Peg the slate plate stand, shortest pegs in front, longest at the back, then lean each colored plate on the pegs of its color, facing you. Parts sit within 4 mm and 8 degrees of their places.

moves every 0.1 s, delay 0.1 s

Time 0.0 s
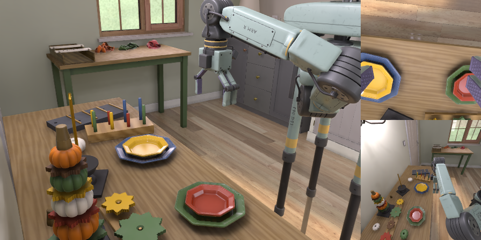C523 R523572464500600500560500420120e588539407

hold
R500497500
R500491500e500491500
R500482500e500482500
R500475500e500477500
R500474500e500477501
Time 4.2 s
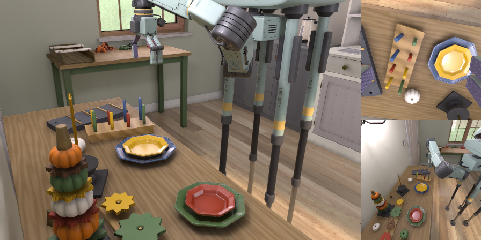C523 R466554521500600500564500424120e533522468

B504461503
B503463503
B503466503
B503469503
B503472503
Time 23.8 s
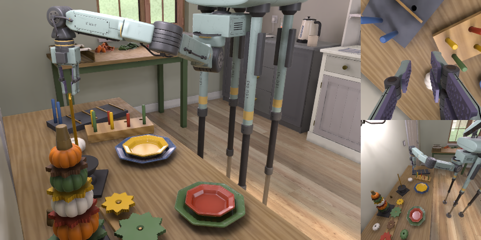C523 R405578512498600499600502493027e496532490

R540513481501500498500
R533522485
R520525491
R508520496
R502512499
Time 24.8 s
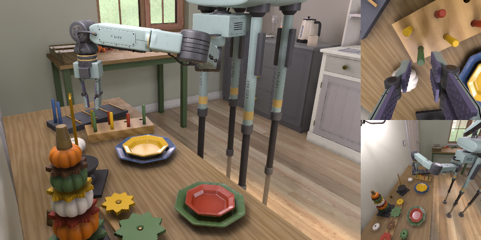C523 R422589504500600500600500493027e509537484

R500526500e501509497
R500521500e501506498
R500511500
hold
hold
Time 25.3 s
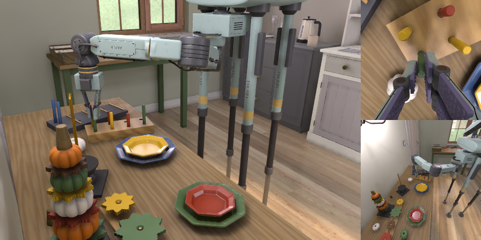C523 R422599504500600500600500493010e509541483

hold
hold
R500490500
R500478500
R499465500
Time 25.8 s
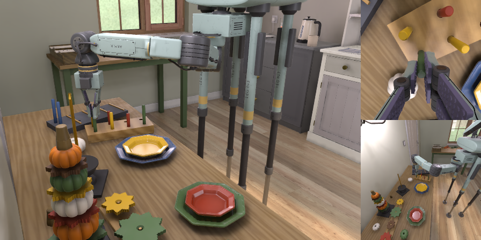C523 R422594504500600500600500493009e510539483

R498459502
R494455507
R489454514
R480465525
R472481534
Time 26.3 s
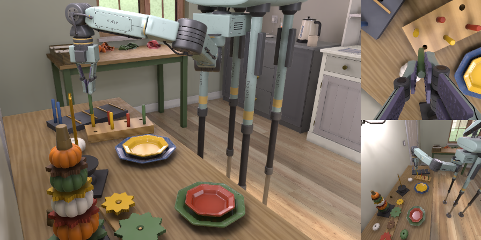C523 R417572509500600500600500493009e503528489

R467496539499500501500
R466504541
R466506542
R466507541
R468511538499500501500
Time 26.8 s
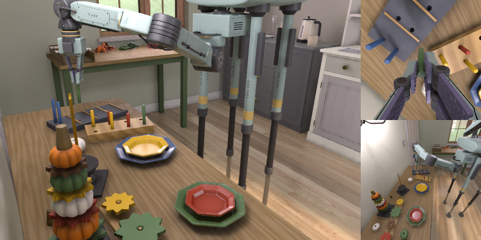C523 R399573531500600499600500493009e482527499

R471517535
R477527528
R485534518500500501500
R492531509
R497523503
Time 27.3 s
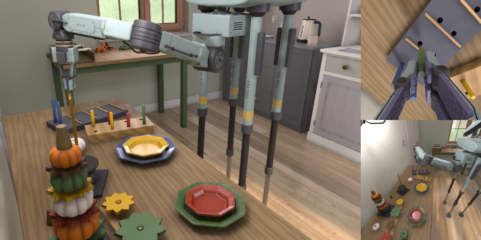C523 R389587544499600498600501493009e470533506

R500512501
hold
R500500500
hold
R500501500
R500506499
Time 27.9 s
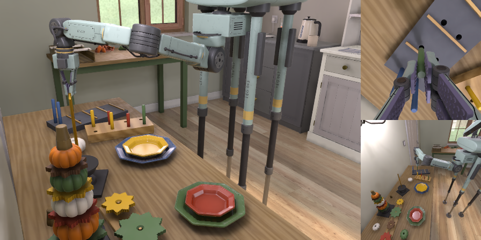C523 R388590544499600498600501493009e470535505

R500512498
R500513499
R500511500
R500511500
R500513500
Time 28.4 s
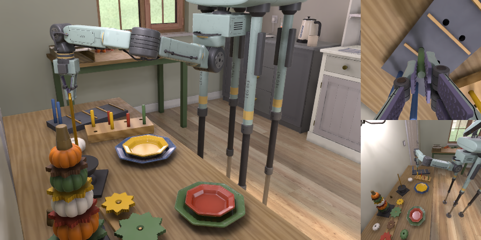C523 R388595544499600498600501493009e470537504

R500515500
R500516499
R500514499
R500512499
R500511500500500500500
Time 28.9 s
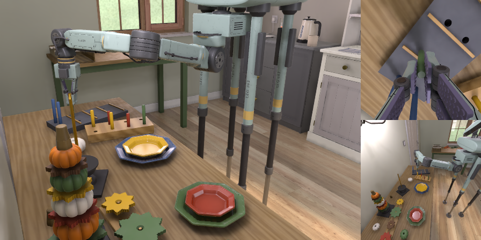C523 R388599544498600498600502493009e470539504

hold
hold
R500507499500500500513
R500504499500500500518
R500503499
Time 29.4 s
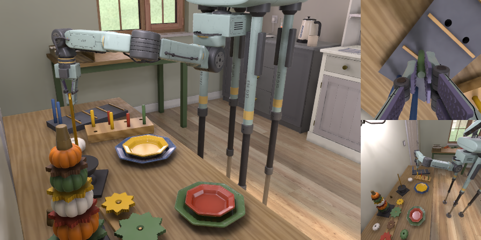C523 R389600544498600498600502492012e470539504

hold
hold
R499498500
R499489500
R501477500
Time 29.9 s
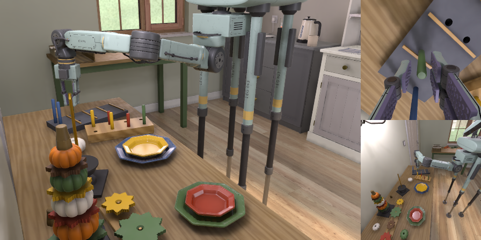C523 R388598543498600498600502493027e470539504

R505465499
R511459497
R525463493501500499500
R539475489
R548486485
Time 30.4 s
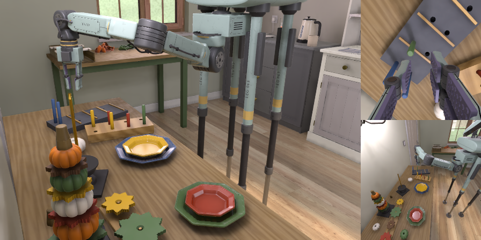C523 R398580541498600498600502493027e479530500

R551494485
R552499485
R552501485
R551501485501500498500
R552500485
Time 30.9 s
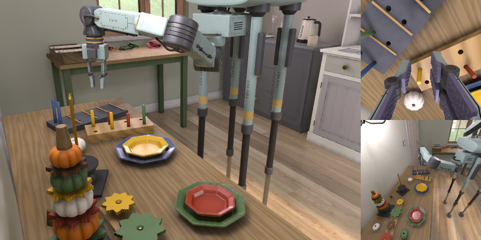C523 R425579533498600499600502493027e504528488

R553500485e552502488
R552501485e553503491
R551502486e554507493
R551505485501500499500e553511496
R546512487501500498500
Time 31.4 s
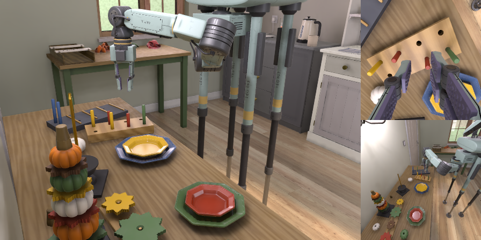C523 R453579525498600499600502493027e533531484

R538519489
R525522493
R513520497
R504512499
hold
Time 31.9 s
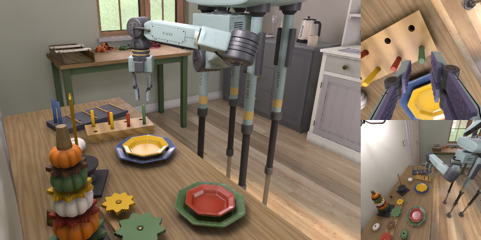C523 R465589521500600500600500493027e546538483

hold
hold
R499512500
R499523500500500500473
R500525500
R501519499
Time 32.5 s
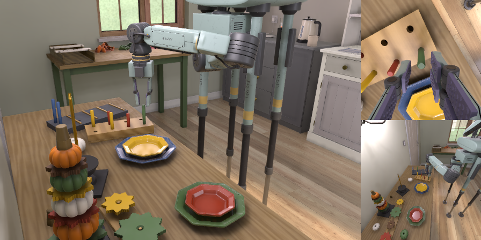C523 R464594521500600500600500493027e545540483

R500511500
hold
R500500500
hold
hold
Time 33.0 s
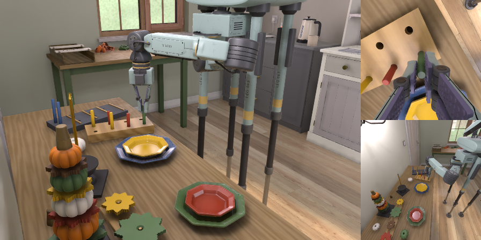C523 R464599521500600500600500493010e546542482

hold
R500489500
R499478500
R494468501
R486465503
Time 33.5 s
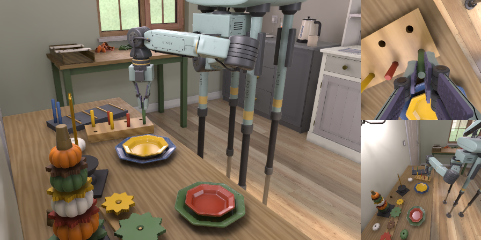C523 R464592521500600500600500493009e545539483

R471470506
R457480509
R450491511
R447496511499500502500
R448498511
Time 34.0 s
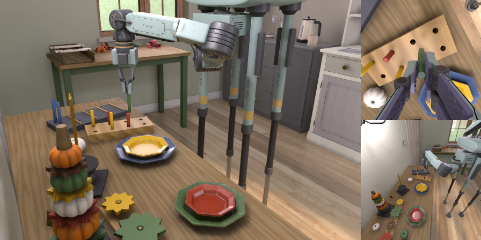C523 R447581525501600500600499493009e526531484

R448499511
R448500511
R446500511
R447500511499500502500
R449503510
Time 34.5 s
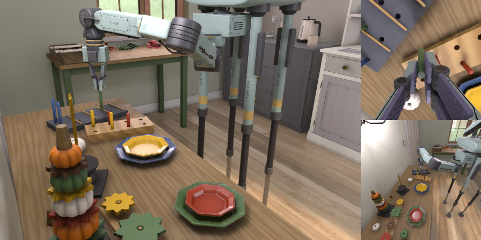C523 R419580531500600499600500493009e499529490

R455511509
R461519508
R474523505
R488521502
R497513500
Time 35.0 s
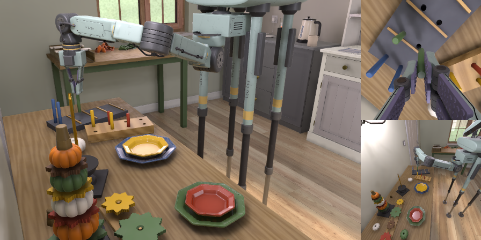C523 R398587536499600498600501493009e480533498

hold
hold
hold
R501506498
R501512498
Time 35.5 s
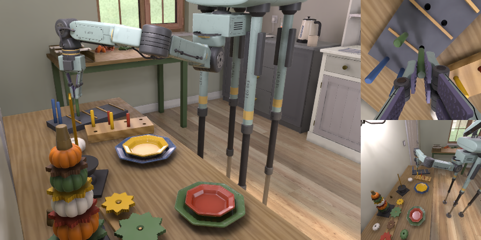C523 R397591536498600498600502493009e479535498

R500514499
R500512500
R500511500
R500511500
R500514499
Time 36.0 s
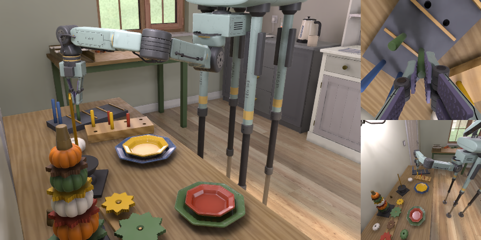C523 R397596535498600499600502493009e479537497

R500514499
R500513499
R500511499
R500510499
hold
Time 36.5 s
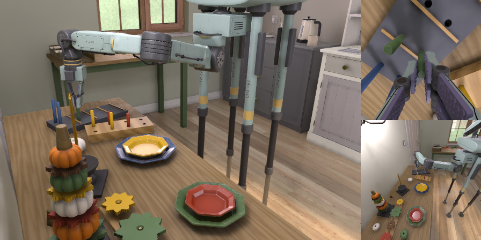C523 R397599535498600499600502493009e479539496

hold
R500507499499500500513
R500504499499500500518
R500500500
hold
hold
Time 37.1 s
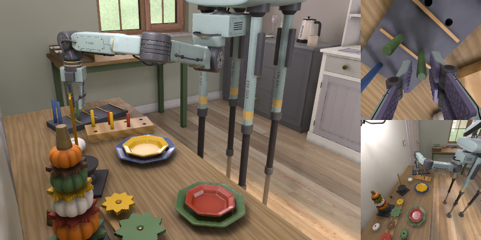C523 R397600535498600498600502493027e479539496

R499499500
R499490500
R500479500
R502466498
R506460494500500499500
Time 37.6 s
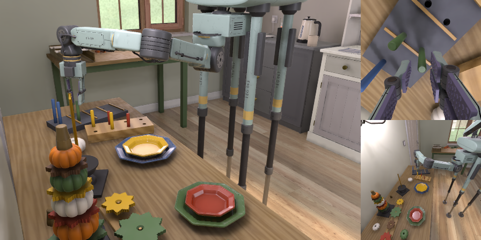C523 R397592535498600498600502493027e480535497

R516468484501500499500
R526481473
R534492465501500499500
R534499466
R530512471501500498500
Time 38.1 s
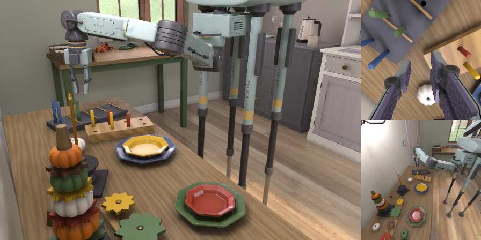C523 R409582523499600499600501493027e491531492

R522522478
R512525487
R504520495
R501511499
R500504500
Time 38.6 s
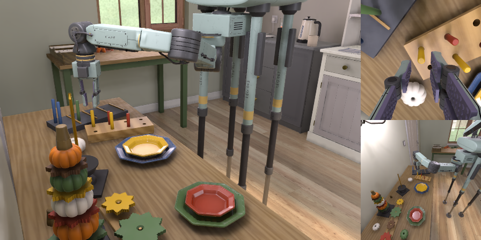C523 R417592515500600500600500492027e502537486

hold
hold
R500511500
R500522500500500500473
R500525500
R500520500
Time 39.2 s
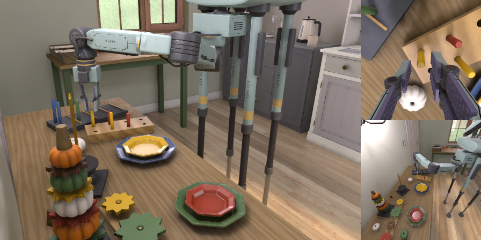C523 R417598515500600500600500493026e502540485

R500511500
R500504500
hold
hold
hold
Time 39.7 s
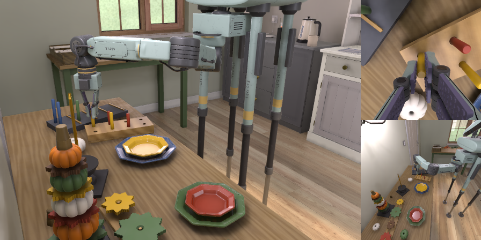C523 R417602515500600500600500493010e502541485

hold
R500490500
R500478501
R498466505
R496462511
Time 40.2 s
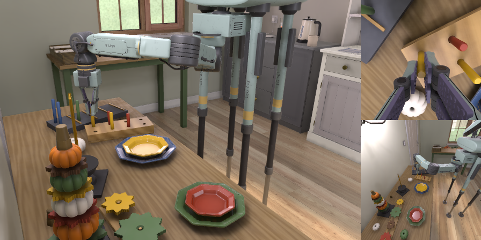C523 R417597515500600500600500493009e502539485

R490470525500500500500
R485480540
R481490549499500501500
R481496551
R481498550
